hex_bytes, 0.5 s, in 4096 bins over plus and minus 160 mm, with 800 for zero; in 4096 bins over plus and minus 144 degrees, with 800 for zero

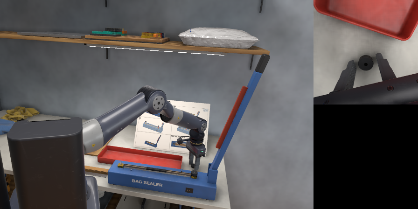R 221 667 1049, 0 100 -1, -40 1 92, 42. Base. Camera 685, 1 32 95, 100 -5 0

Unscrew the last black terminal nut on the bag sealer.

80B7E173C80080281B994800800800
